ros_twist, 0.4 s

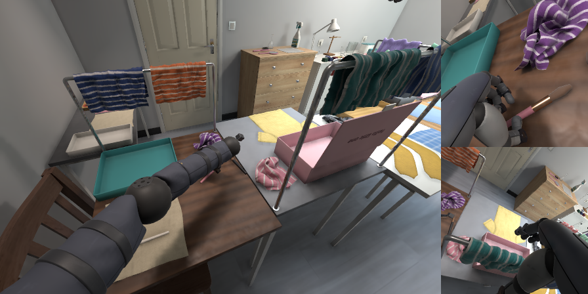R 433 -390 1390, 0 0 -100, 100 0 0, 96, tips 15 -12 123, 21 106 124, 4 106 125, -13 107 122, -28 104 102. L 663 -54 804, 1 0 -100, -72 -69 0, 11, tips 18 -29 106, 18 -66 108, 6 -44 74, -10 -40 66, -21 -39 60. Base. Head -9 40. Camera 134 -14 1372, 76 -12 -64, -16 -99 0

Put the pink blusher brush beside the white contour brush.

right_twist: {linear: {x: 0.000, y: 0.000, z: 0.000}, angular: {x: 0.00, y: 0.00, z: 0.00}}
right_gripper: {position: 0.096}
right_thumb: {thumb_x: 0.000, thumb_y: 0.000, thumb_z: 0.000}
right_index: {index_x: 0.000, index_y: 0.000, index_z: 0.000}
right_middle: {middle_x: 0.000, middle_y: 0.000, middle_z: 0.000}
right_ring: {ring_x: 0.000, ring_y: 0.000, ring_z: 0.000}
right_little: {little_x: 0.000, little_y: 0.000, little_z: 0.000}
left_twist: {linear: {x: 0.000, y: -0.002, z: -0.035}, angular: {x: 0.00, y: 0.00, z: 0.00}}
left_gripper: {position: 0.012}
left_thumb: {thumb_x: 0.000, thumb_y: 0.003, thumb_z: 0.000}
left_index: {index_x: 0.000, index_y: 0.000, index_z: 0.000}
left_middle: {middle_x: 0.000, middle_y: 0.000, middle_z: 0.000}
left_ring: {ring_x: 0.000, ring_y: 0.000, ring_z: 0.000}
left_little: {little_x: 0.000, little_y: 0.000, little_z: 0.000}
cmd_vel: {linear: {x: 0.000, y: 0.000}, angular: {z: 0.000}}
head: {pan: 0.00, tilt: 0.00}
